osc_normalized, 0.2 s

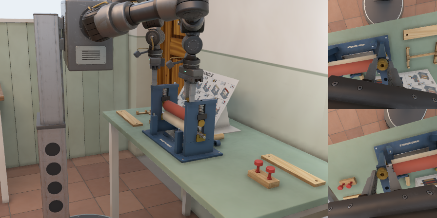R 400 -339 254, 1 1 -100, -13 99 0, 26. L 353 -23 254, 0 0 -100, 26 97 0, 24. Base. Camera -127 -1584 582, 31 91 -27, 95 -31 3

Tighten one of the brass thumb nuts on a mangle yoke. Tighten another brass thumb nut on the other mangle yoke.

[0.000, -0.001, 0.005, -0.002, -0.003, -0.054, 0.26, -0.001, 0.001, -0.002, 0.000, 0.000, -0.056, 0.29, 0.000, 0.000, 0.000]
